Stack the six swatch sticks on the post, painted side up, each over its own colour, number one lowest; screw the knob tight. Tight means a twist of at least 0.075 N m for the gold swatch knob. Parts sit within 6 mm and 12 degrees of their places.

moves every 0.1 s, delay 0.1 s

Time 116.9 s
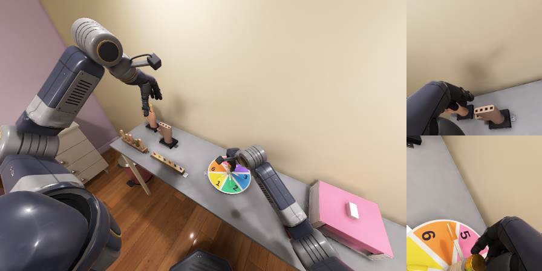C543 R528639345500600500486500599021t515523624i515574626m507544574r490540566l478539559e573621261 L448564360500600500487500401096t515512623i521394624m504394625r487393622l472396602e391558301

R515500499e508499497
R516500496i500495499
R513500491i500494499
R508500486i500493499
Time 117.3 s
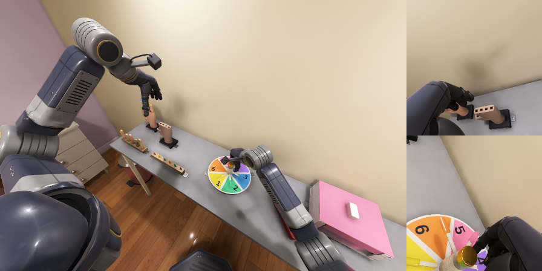C543 R534639344500600500487500599022t515523624i515575626m507544574r490540566l478539559e575622259 L448564360500600500487500401096t515512623i521394624m504394625r487393622l472396602e390558300

R502500484
R497500484i501493499
R491500486
R486500490
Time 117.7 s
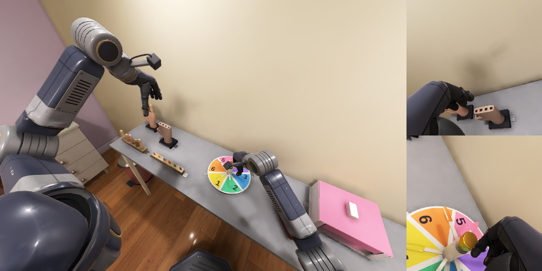C543 R533639339500600500487500599018t515522624i515567624m507544574r490540566l478539559e574625255 L448564360500600500487500401096t515512623i521394624m504394625r487393622l472396602e390558301

R484500496
R485501503i501503501
R489501509i500505501
R494500512i500507501
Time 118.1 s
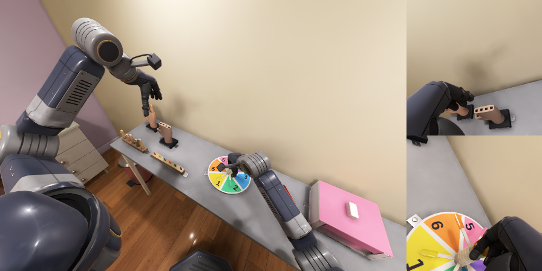C543 R527639340500600499486501599017t515522624i516565624m507544574r490540566l478539559e573624258 L448564360500600500487500401096t515512623i521394624m504394625r487393622l472396602e391558301

R500500513i499508501
R506500513i499508501
R511500510i498506501
R515500506i498503501
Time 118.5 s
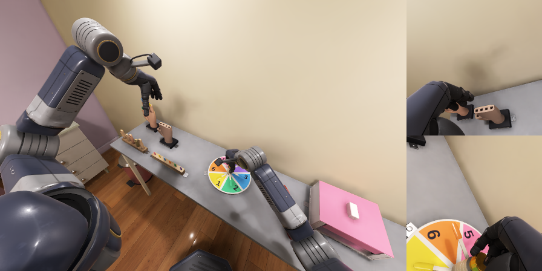C543 R528639345500600499486501599022t515523624i516575626m507544574r490540566l478539559e573621261 L448564360500600500487500401096t515512623i521394624m504394625r487393622l472396602e391558301

R518500501
R518501500i499498500
R508501508i500497500
R496501516i501497499
